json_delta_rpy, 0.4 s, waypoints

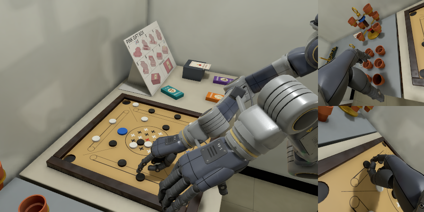R 566 -134 33, 15 -2 -99, 97 -17 15, 0, tips 33 78 95, 29 110 121, 5 41 64, -10 37 59, -22 37 54. L 541 100 226, 0 0 -100, -100 0 0, 96, tips 15 12 123, 21 -106 124, 4 -106 125, -13 -107 122, -28 -104 102. Base. Camera 670 379 614, -15 -83 -54, -99 15 5

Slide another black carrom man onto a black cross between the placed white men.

{"right": {"position": {"x": 2.2, "y": 4.3, "z": 1.1}, "rotation": {"roll": 0.1, "pitch": -0.2, "yaw": 0.1}, "thumb": {"thumb_x": 0.1, "thumb_y": 0.8, "thumb_z": -0.4}, "index": {"index_x": -0.1, "index_y": -0.3, "index_z": 0.1}, "middle": {"middle_x": 0.0, "middle_y": -0.4, "middle_z": 0.7}, "ring": {"ring_x": -0.2, "ring_y": -0.1, "ring_z": -0.3}, "little": {"little_x": 0.5, "little_y": 0.3, "little_z": 0.3}}, "left": {"position": {"x": 0.1, "y": -0.3, "z": 0.2}, "rotation": {"roll": 0.0, "pitch": -0.1, "yaw": 0.0}}}
